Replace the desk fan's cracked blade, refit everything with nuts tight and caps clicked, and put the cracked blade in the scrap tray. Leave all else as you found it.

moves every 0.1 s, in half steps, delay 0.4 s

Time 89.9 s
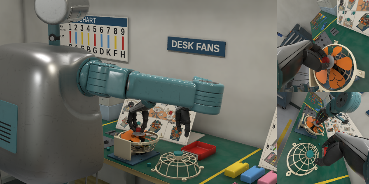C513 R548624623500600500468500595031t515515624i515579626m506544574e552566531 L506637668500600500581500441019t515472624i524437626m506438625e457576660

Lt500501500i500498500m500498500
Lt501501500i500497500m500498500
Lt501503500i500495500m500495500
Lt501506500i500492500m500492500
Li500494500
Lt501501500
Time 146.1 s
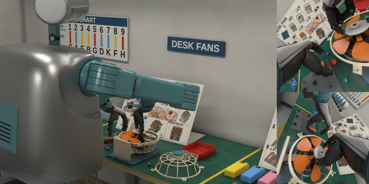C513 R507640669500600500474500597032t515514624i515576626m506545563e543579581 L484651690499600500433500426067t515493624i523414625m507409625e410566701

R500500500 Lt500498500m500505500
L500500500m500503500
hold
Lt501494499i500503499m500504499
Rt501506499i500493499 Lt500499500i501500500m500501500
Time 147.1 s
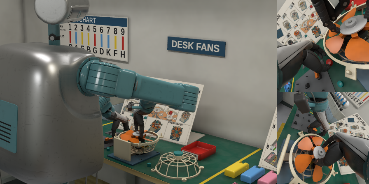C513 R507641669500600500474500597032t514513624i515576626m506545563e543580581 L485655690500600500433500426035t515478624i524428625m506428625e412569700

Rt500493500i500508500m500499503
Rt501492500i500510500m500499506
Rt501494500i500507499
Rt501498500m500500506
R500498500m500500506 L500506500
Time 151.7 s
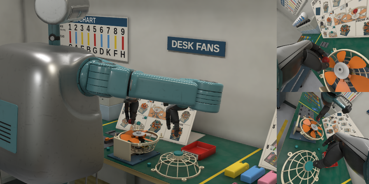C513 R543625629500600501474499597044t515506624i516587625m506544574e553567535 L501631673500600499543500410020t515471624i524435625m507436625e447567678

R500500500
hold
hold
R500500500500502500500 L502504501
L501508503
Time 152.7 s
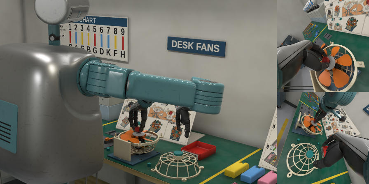C513 R548623623500600500475500597044t515506624i516587625m506544574e552566529 L506636668500600500562500422020t515471624i524435625m507436625e455572667

L500500500500542500500e481504529
L501502503498584499500e459510556
L501500503498604499500
L501500503500606500500
L503500499500606500500
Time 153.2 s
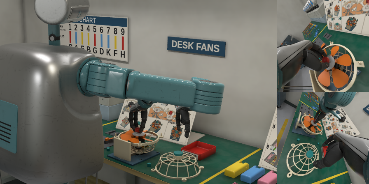C513 R548623623500600500475500597044t515506624i516587625m506544574e552566529 L506636668500600500554500416020t515471624i524435625m507436625e453573668

L503500499500604500500
L500500500500604500500e437468557
L500502500500606500500
L502502501497606501500e436470546
L503500499497604501500
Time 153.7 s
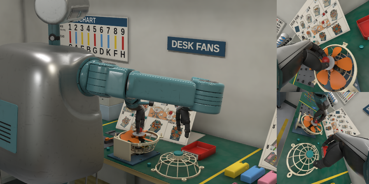C513 R548623623500600500475500597044t515506624i516587625m506544574e552566529 L507636669500600500463500407020t515470624i524435625m507436625e439569685

L503500499498600499500e455468526
L501502498498598499500
L500502500498582499500
L501500503498562499500
L503498503498552499500
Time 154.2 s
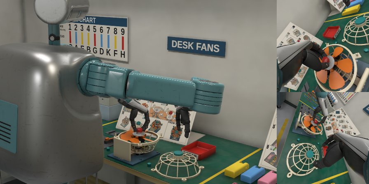C513 R548623623500600500475500597044t515506624i516587625m506544574e552566529 L507636668499600500403500476019t515470624i524435625m507436625e424561696

L505498502500550500500t502484495m499509496e500520500
L504500500500556500500e487570505
L503502499500564500500e489594500
L500502500500568500500e503592488
L500502500500578500500
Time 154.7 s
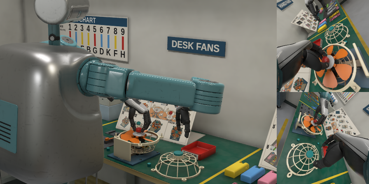C513 R548623623500600500475500597044t515506624i516587625m506544574e552566529 L507636668500600500406500535019t515470624i524435625m506438625e424556696

L499502497500594500500
L500500496500604500500
L500500496500606500500
L500500496500580500500t500483495m500506498
L498498495501540503500
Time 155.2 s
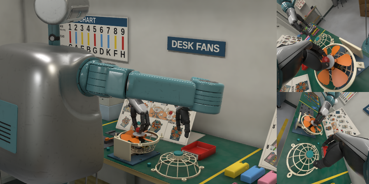C513 R548623623500600500475500597044t515506624i516587625m506544574e552566529 L507637668500600500448500585018t516470624i524435625m506438624e428575692

hold
hold
hold
Lt500488497i499506499m500505498
Lt500496499i500502499m500501499
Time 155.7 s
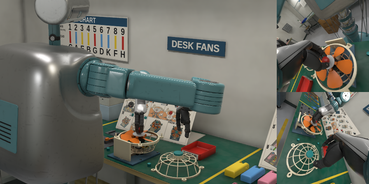C513 R548623623500600500475500597044t515506624i516587625m506544574e552566529 L507637668500600499500501600019t516471624i524436625m506438625e443576680

Lt500501500i500499500m500499500
L501500498t500501500i500498500m500498500
Lt500501500i500497500m500498500
Lt500501500i500497500m500497500
Lt500505499i500494500m500492500
Li500496500
hold
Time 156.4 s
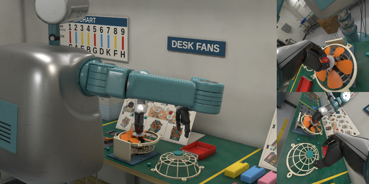C513 R548623623500600500475500597044t515506624i516587625m506544574e552566529 L507637667500600500501500600023t516474625i524434625m506437625e443575680

Lt499501500m501498500
L499500502500490500500i500499500
L501502503500452500500
L501502503500410500500e411500572
L500500504501390498500
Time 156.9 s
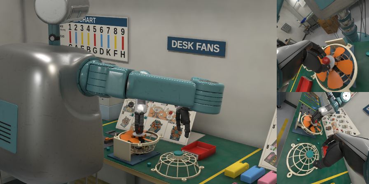C513 R548623623500600500475500597044t515506624i516587625m506544574e552566529 L507636667500600500501500600035t516479624i524429625m506429625e443575680

L499498502501390498500e414468560
L500498500498408499500
L500498500496424498500e467454525
L500500500499434497500
R500500500 L500500500499436497500e497448507
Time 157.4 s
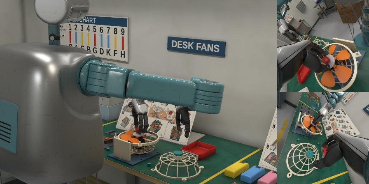C513 R548623623500600500475500597044t515506624i516587625m506544574e552566529 L507637668499600502442498581035t515478624i524428625m507428625e425573694

L498500499498438499500
L500498500497440501500
L499500502500440500500
L499500502500424500500
L501500503500402500500e527536484
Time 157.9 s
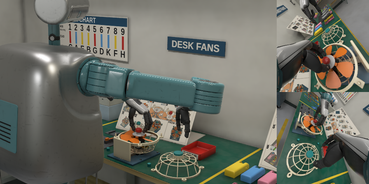C513 R548623623500600500475500597044t515506624i516587625m506544574e552566529 L507637668500600501406500534035t515478624i524428625m507428625e421563698

L501498503501388498500
L502498501501386498500e565530459
L500500500502386501500
L497500501502386501500
L496502498502386501500e573532434
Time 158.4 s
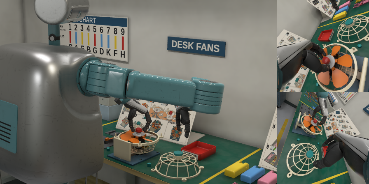C513 R548623623500600500475500597044t515506624i516587625m506544574e552566529 L507637669499600499409499459035t515478624i524428625m507428625e425569695

L496502498501386503500t501499500
L497500497501386503500e569510426
L497500497499386502500
L499498497500386500500e555500422
L497502497499390502500e552488423
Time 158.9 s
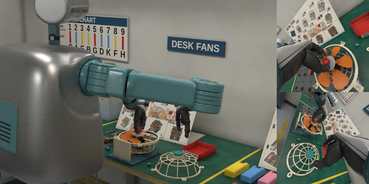C513 R548624623500600500475500597044t515506624i516587625m506544574e552566529 L507637669501600500487500401035t515479624i524428625m507428625e443577680

L499500497502424501500
L499500497502468501500
hold
L499500502t500499500m500501500
Lt500496500i500504500m500504500
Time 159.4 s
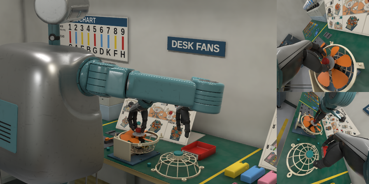C513 R548623623500600500475500597044t515506624i516587625m506544574e552566529 L506637668500600499576500435035t515478624i524428625m507428625e456576661

hold
Lt500496500m500504500
Lt500501500i500504500m500504500
Lm500504500
Li500504500m500504500
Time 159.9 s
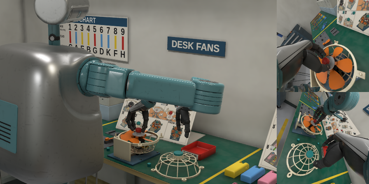C513 R548623623500600500475500597044t515506624i516587625m506544574e552566529 L506637668500600500580500440031t515476624i524430625m507431625e457576661

Li500504500m500504500
Li500504500m500504500
Li500504500m500504500
L500500500500502500500i500504500m500499500
L502500501500536500500i500504500
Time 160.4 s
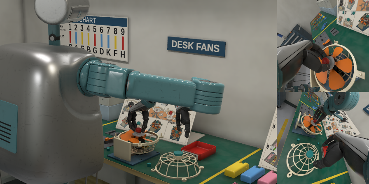C513 R548623623500600500475500597044t515506624i516587625m506544574e552566529 L506636668500600500580500440026t515477624i524435625m507437625e457576661

L504500502500580500500t500494499i500501499m500503499e469486559
L502502501498606499500t501488498i499504498m499507498
L500502500500612500500t501482496i498506498m499510497e448488575
L500500500500612500500t500482496i498507498
L501500503500612500500i499508498m500509497
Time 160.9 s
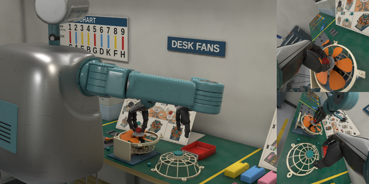C513 R548623623500600500475500597044t515506624i516587625m506544574e552566529 L506636668500600500569500427024t515477624i524439626m507437625e454575666

L501500503499612502500t498483495m500509496
L502500501499612502500e429466565
L502500501498614499500
L502500501498614499500e426464552
L499500502498612499500
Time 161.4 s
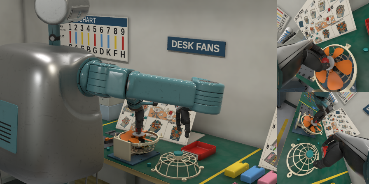C513 R548623623500600500475500597044t515506624i516587625m506544574e552566529 L507637668500600500475500403018t517474624i523441625m506440625e440570685

L499502502497610501500
L501502503498592499500e476460513
L501500503498568499500
L501500503500554500500t497483495
L503500503500550500500
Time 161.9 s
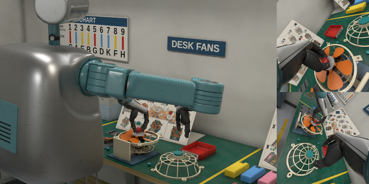C513 R548623623500600500475500597044t515506624i516587625m506544574e552566529 L507637668499600500404499471018t517473624i524441625m506439625e424562697

L504500506500550500500
L505500504500552500500e489554504
L503500503500556500500e485584504
L501500503498558499500e496586494
L503500503499568502500e516580479
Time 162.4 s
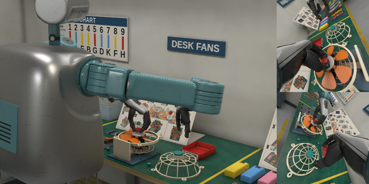C513 R548623623500600500475500597044t515506624i516587625m506544574e552566529 L507637667500600500404500530018t516473624i524441625m506439625e424555696

L501500503499588502500
L500502500499604502500
L502502501500612500500
L501500498500592500500
L502500496499550502500
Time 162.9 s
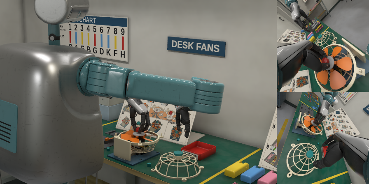C513 R548623623500600500475500597044t515506624i516587625m506544574e552566529 L507637668500600501435499576018t516473624i524441625m506439625e426574693

hold
Lt497483495i498506498
hold
Lt497487496i499505498m500508497
Lt499495499i500502499m500503499
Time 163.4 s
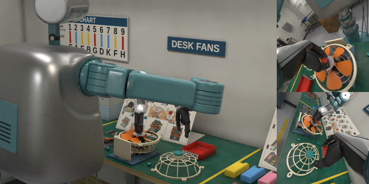C513 R548623623500600500475500597044t515506624i516587625m506544574e552566529 L507637667500600500501500600018t516473624i524441625m506439625e443576680

Lt501500500i501500500m500499500
Lt500501500i500499500
Lt500502500i500498500m500499500
Lt499502500i500498500m500498500
L502500501t499505500i500494500m500494500
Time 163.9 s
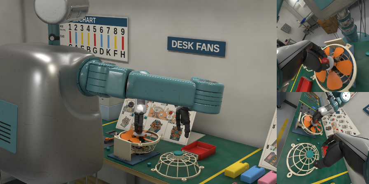C513 R548623623500600500475500597044t515506624i516587625m506544574e552566529 L507637667500600500501500600019t516474624i524440625m507438625e443576680

Lt499506500i500489500m500492500
Lt499504500i499490500m500493500
Lt499500500i499495500
L500500500500496500500t500498500
L500500500500460500500i500501500
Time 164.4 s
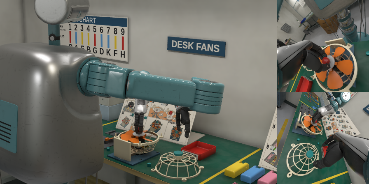C513 R548623623500600500475500597044t515506624i516587625m506544574e552566529 L507637667500600500501500600026t516477624i525436625m507435626e443576680

L501502503500416500500e416504570
L500500504500392500500t500499500
L499498502498388499500e408476562
L501498498499402497500
L501498498499418497500
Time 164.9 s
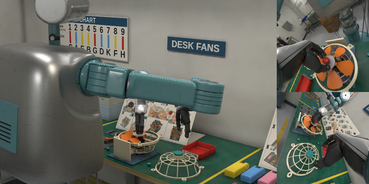C513 R549623623500600500475500597044t515506624i516587625m506544574e552566529 L507637667500600501490499600036t515479624i524428625m507428626e440576683

L500500500498428499500
L497500501496432498500e482482511
L498500499498432499500
L500500500498430499500
L502498501500420500500
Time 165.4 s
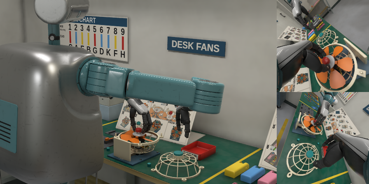C513 R548623623500600500475500597044t515506624i516587625m506544574e552566529 L507637668499600501413499550035t515478624i524428625m507428626e420568697

L501500503500404500500
L501498503501392498500
L501498503501386498500e559536463
L499500502503384499500
L497500501502386501500e577528441
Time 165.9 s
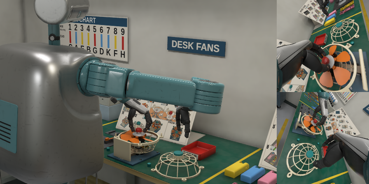C513 R548623623500600500475500597044t515506624i516587625m506544574e552566529 L507637668499600500400499494035t515478624i524428625m507428626e419570697

L498500499501386503500
L496500498501386503500e577520427
L495504496501386503500e574500428
L497502497501386503500e570484428
L497500497501386503500e566478427
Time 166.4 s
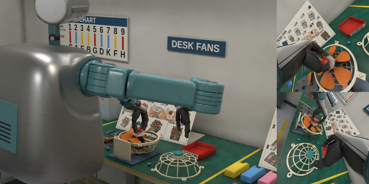C513 R548623623500600500475500597044t515506624i516587625m506544574e552566529 L507636669501600499460500409035t515478624i524428625m507428626e437580684

L497500497499388502500e560472426
L499498497500408500500
L500496500502450501500e522486462
hold
hold
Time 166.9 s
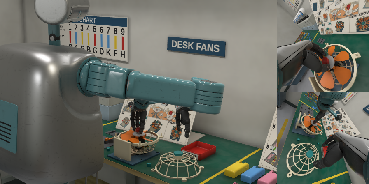C513 R548623623500600500475500597044t515506624i516587625m506544574e552566529 L506637668500600500558500418035t515478624i524428625m507428626e454578665

Lt500495500i500505500m500506500
hold
Li500505500m500506500
Lt500501500i500505500m500506500
Li500505500m500506500
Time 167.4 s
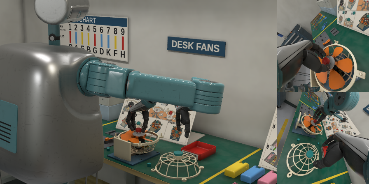C513 R548623623500600500475500597044t515506624i516587625m506544574e552566529 L506637668500600500580500441035t515478624i524428625m507428626e457576660

Li500505500m500506500
Li500505500m500501499
Li500505500
L501502498498520499500t500493499i499502499m500505498
L502502501498562499500t501488498i499505498m499508498
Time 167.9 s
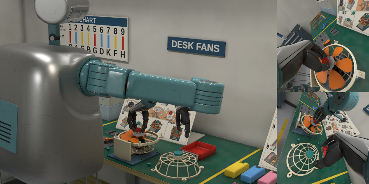C513 R548623623500600500475500597044t515506624i516587625m506544574e552566529 L506637668500600500580500440024t515476624i524437625m507437626e457576660

L502500501501598498500t501488498e462484570
L502500501500612500500t500488497i499506498m499507497e453488575
L502500501500612500500t500486497i499506498m500508497
L504500502500612500500t499485495i499507497m500508496
L502500501500612500500t499483495i499508497m500509496
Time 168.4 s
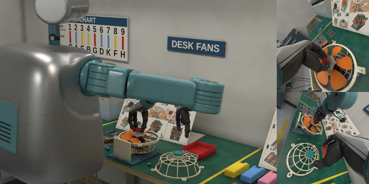C513 R548623623500600500475500597044t515506624i516587625m506544574e552566529 L506637668500600500560500420020t516475624i524439625m506439625e452575669

L502500501500612500500e434466564
L502500501498612499500i498507498
L503500499497612501500e428466553
L501500498497612501500
L501500498499614502500e446464533
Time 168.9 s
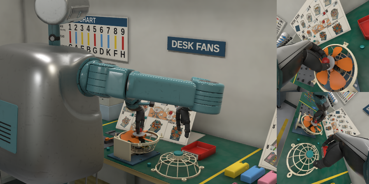C513 R548623623500600500475500597044t515506624i516587625m506544574e552566529 L507637669500600501463501407019t516474624i524440625m506440625e437569687

L500500500498602499500
L500500500498576499500e489460506
L500500500498558499500
L502500501498550499500
L503500503498548499500
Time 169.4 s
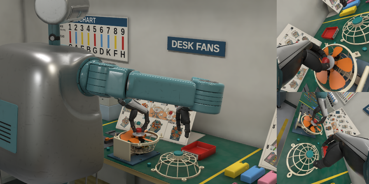C513 R548624623500600500475500597044t515506624i516587625m506544574e552566529 L507637668499600501401499483019t516474624i523440625m506440625e423561697

L504500502500552500500e497534503
L502500501502556501500t498483495e487572505
L502500501500558500500e492584499
L502500501500562500500e507580485
L500500500499580502500e534572469
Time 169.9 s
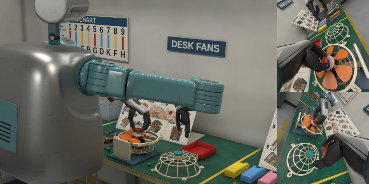C513 R548623623500600500475500597044t515506624i516587625m506544574e552566529 L507637668500600500406500534019t516474624i523440625m506440625e424557696

L500500500499600502500
L500502500499612502500
L500500500500608500500t497483496i499507498
L499500497500568500500
L499500497502526501500
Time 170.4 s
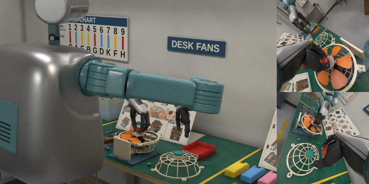C513 R548623623500600500475500597044t515506624i516587625m506544574e552566529 L507637668500600500443500582019t516474624i523440625m506440625e429576691

hold
L499502502501502503500
L502500501
hold
hold
